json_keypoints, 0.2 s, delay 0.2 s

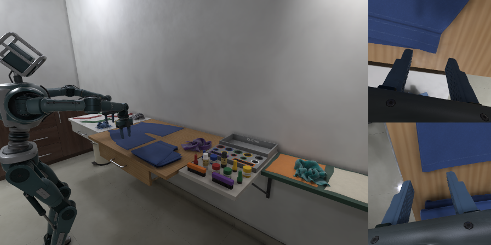R 546 -199 923, 0 0 -100, 97 26 0, 46. L 578 251 921, 0 1 -100, -99 -12 0, 46. Base. Camera 85 -1475 1403, 59 76 -29, 79 -62 -1
{"right": {"points": [546.1, -199.0, 1042.8, 514.6, -207.7, 922.7, 578.3, -190.7, 922.9]}, "left": {"points": [578.8, 249.6, 1040.5, 545.7, 246.7, 920.6, 611.2, 254.4, 920.5]}, "base": [0.0, 0.0, 0.000]}

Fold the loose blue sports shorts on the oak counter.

{"right": {"points": [548.5, -193.2, 989.7, 519.5, -199.7, 869.7, 578.0, -186.9, 869.8]}, "left": {"points": [580.6, 252.9, 987.2, 551.1, 248.8, 867.1, 609.9, 260.4, 867.2]}}
